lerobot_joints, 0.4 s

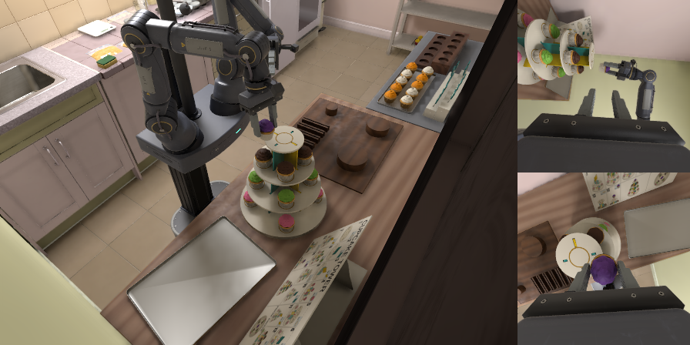R joints -43 21 -29 77 -14 82 30, 487 -163 386, 16 -4 -99, -26 -97 0, 50. L joints 5 -19 -18 145 78 66 -44, 312 125 382, 55 -84 -2, 0 -2 100, 31. Torso joints 592. Base. Camera 920 -751 988, -42 53 -73, 81 58 -4
{"right_j1.pos": -42.5, "right_j2.pos": 20.8, "right_j3.pos": -29.2, "right_j4.pos": 76.9, "right_j5.pos": -14.3, "right_j6.pos": 81.7, "right_j7.pos": 30.3, "right_grip.pos": 45, "left_j1.pos": 5.3, "left_j2.pos": -19.4, "left_j3.pos": -17.8, "left_j4.pos": 144.7, "left_j5.pos": 77.7, "left_j6.pos": 65.9, "left_j7.pos": -44.2, "left_grip.pos": 28, "t1.pos": 591.6, "forward.pos": 0.0, "left.pos": 0.0, "turn_left.pos": 0.0}

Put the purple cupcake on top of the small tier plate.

{"right_j1.pos": -43.1, "right_j2.pos": 29.1, "right_j3.pos": -27.0, "right_j4.pos": 70.6, "right_j5.pos": -11.6, "right_j6.pos": 81.5, "right_j7.pos": 34.2, "right_grip.pos": 45, "left_j1.pos": 5.3, "left_j2.pos": -19.4, "left_j3.pos": -17.8, "left_j4.pos": 144.7, "left_j5.pos": 77.6, "left_j6.pos": 66.0, "left_j7.pos": -44.2, "left_grip.pos": 28, "t1.pos": 591.7, "forward.pos": -0.1, "left.pos": 0.0, "turn_left.pos": 0.0}
